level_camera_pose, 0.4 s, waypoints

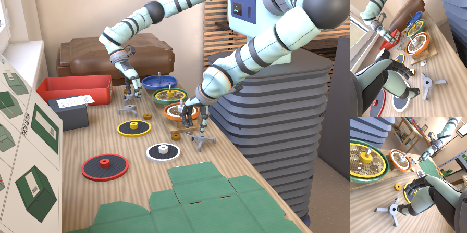R -157 448 1162, 0 100 1, 59 1 -81, 36, tips 13 15 105, 21 64 105, 6 64 105. L 51 460 921, 0 100 0, 71 0 -71, 35, tips 13 -16 104, 19 -63 106, 5 -63 106. Base. Camera 529, -1 42 91, 100 2 0
R461612540500600501559501419036t500500500i500500500m500500500 L513615480500600500571500429035t500500500i500500500m500500500 B500500500

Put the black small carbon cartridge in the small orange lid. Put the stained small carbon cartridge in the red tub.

R490601528500600500533500406036 L489618471500600500579500439035i501500500
